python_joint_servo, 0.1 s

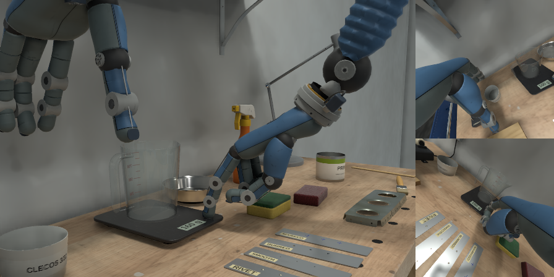R joints 128 -17 8 102 5 14 3, 721 -60 33, 1 0 -100, 98 19 1, 0, tips 56 124 151, 50 175 193, 9 65 103, -18 61 95. L joints 142 3 -1 94 -1 -11 -2, 806 290 237, 0 0 -100, -100 0 0, 154, tips 26 17 196, 37 -167 198, 7 -168 200, -22 -169 194. Torso joints 327. Camera 340 635 289, 59 -80 -14, -81 -59 0
right.servo_j([2.235, -0.293, 0.141, 1.788, 0.096, 0.248, 0.045])
right.gripper.move(0.000)
right.move_thumb(0.056, 0.124, 0.151)
right.move_index(0.050, 0.175, 0.193)
right.move_middle(0.009, 0.065, 0.103)
right.move_ring(-0.018, 0.061, 0.095)
left.servo_j([2.478, 0.047, -0.010, 1.638, -0.016, -0.189, -0.032])
left.gripper.move(0.154)
left.move_thumb(0.026, 0.017, 0.196)
left.move_index(0.037, -0.167, 0.198)
left.move_middle(0.007, -0.168, 0.200)
left.move_ring(-0.022, -0.169, 0.194)
torso.move(0.327)

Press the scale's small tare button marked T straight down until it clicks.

right.servo_j([2.235, -0.296, 0.139, 1.780, 0.097, 0.229, 0.044])
right.move_thumb(0.055, 0.124, 0.151)
right.move_index(0.051, 0.176, 0.193)
left.servo_j([2.479, 0.047, -0.010, 1.639, -0.016, -0.189, -0.032])
